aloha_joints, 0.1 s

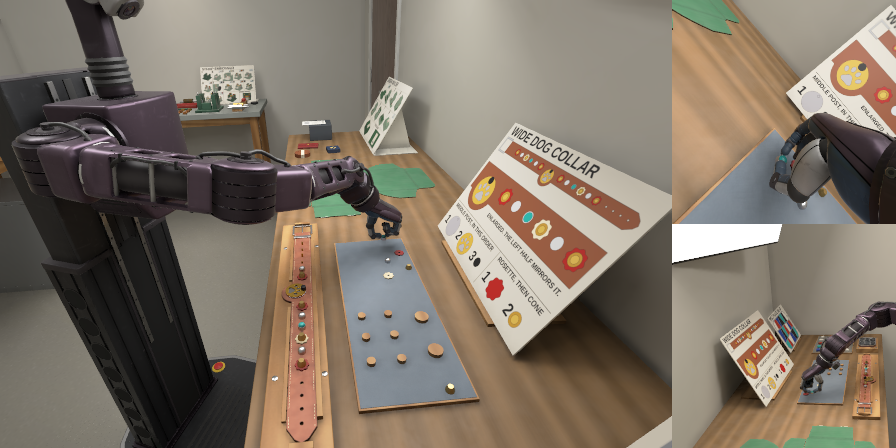R joints 86 1 -103 78 56 -53 60, 536 165 910, 0 0 -100, 85 53 0, 3, tips 14 27 90, 15 49 92, 6 36 58, -8 35 51, -18 34 46. Torso joints 669. Camera 642 -545 1339, -26 84 -48, 96 28 -4
[1.493, 0.019, -1.792, 1.365, 0.974, -0.934, 1.049, 0.04, 0.014, 0.027, 0.090, 0.015, 0.049, 0.092, 0.006, 0.036, 0.058, -0.008, 0.035, 0.051, -0.018, 0.034, 0.046, 0.669]

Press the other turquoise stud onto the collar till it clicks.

[1.524, 0.122, -1.786, 1.590, 0.922, -1.012, 1.156, 0.00, 0.015, 0.030, 0.089, 0.016, 0.046, 0.090, 0.006, 0.036, 0.058, -0.008, 0.035, 0.051, -0.017, 0.034, 0.047, 0.669]
